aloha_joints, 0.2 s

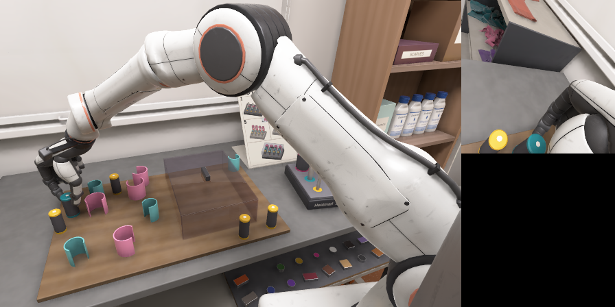R joints -49 47 72 8 30 -30, 538 633 72, -1 0 -100, 50 87 -1, 14, tips 22 41 176, 22 91 178, 9 62 93, -14 58 82, -30 58 75. Torso joints 531. Base. Camera -115 283 540, 87 -12 -47, -13 -99 2
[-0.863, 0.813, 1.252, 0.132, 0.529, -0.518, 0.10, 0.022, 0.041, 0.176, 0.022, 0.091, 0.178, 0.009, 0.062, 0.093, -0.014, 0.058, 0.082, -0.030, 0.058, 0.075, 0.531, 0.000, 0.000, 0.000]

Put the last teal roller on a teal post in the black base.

[-0.863, 0.779, 1.236, 0.094, 0.584, -0.507, 0.00, 0.022, 0.055, 0.173, 0.024, 0.078, 0.174, 0.009, 0.062, 0.090, -0.014, 0.059, 0.080, -0.030, 0.059, 0.073, 0.531, 0.000, 0.000, 0.000]
